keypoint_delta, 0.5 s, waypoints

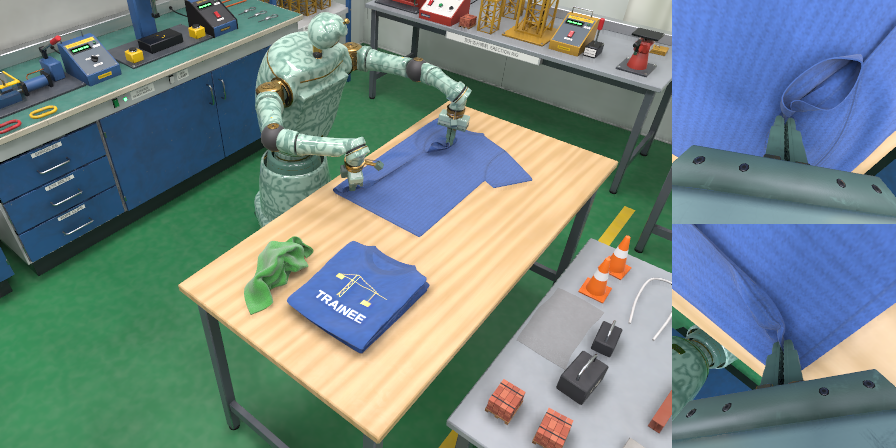R 46 1206 1628, -4 95 31, 15 31 -94, 3. L 437 1205 1919, -4 100 3, -90 -5 44, 3. Base. Camera 2033, -1 65 76, 100 1 0

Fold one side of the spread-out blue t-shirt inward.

R502500489494490531504510471 L510500496471498514528501486 B500500500
